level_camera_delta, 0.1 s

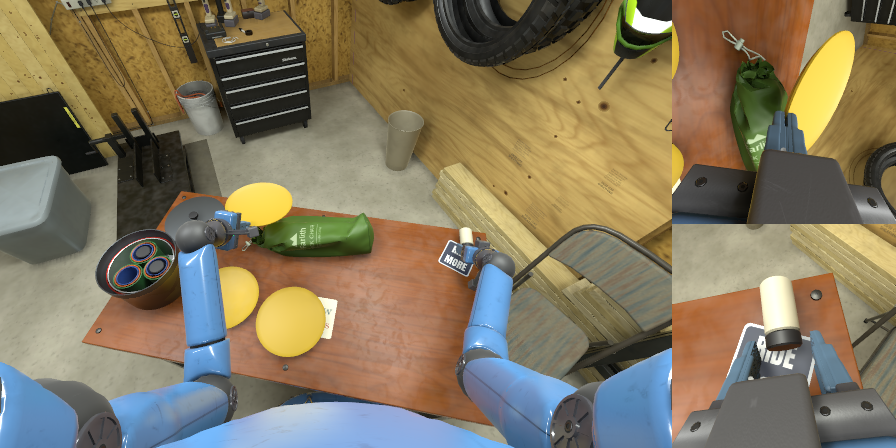R 451 840 502, 11 73 67, 99 0 -17, 58. L -267 678 486, 15 73 66, 16 -68 71, 2. Base. Head 0 54. Camera 875, 0 81 59, 100 0 0

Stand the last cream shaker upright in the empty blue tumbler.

R500512499501500499460 L500499500500500500498 B500500500
